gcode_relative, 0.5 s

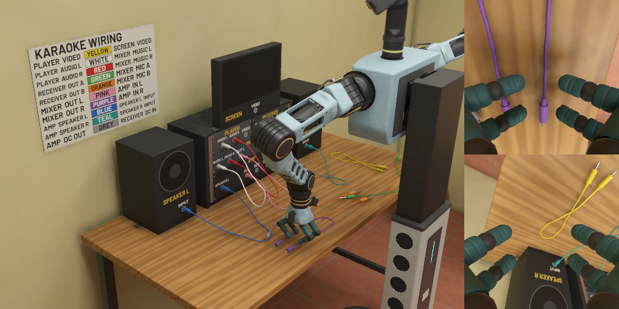R 291 -486 192, 26 15 -95, -50 87 0, 57, tips 19 -37 119, 19 37 119, -19 37 119, -19 -37 119. L 159 294 14, 0 0 -100, -100 4 0, 29, tips 19 22 109, 19 -23 109, -19 -23 109, -19 23 109. Base. Camera -711 1559 1015, 61 -67 -41, -74 -67 -1

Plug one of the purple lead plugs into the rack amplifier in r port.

T1 G91 G1 X0.0 Y0.0 Z0.0 A0.0 B0.0 C0.0 S57.1
T2 G91 G1 X-1.5 Y3.5 Z-21.7 A-1.0 B-0.2 C-0.8 S12.1
T2 M100 (thumb) 0.0 -6.0 0.0
T2 M100 (index) 0.0 6.1 -0.1
T2 M100 (middle) 0.0 6.1 -0.1
T2 M100 (ring) 0.0 -6.2 0.0
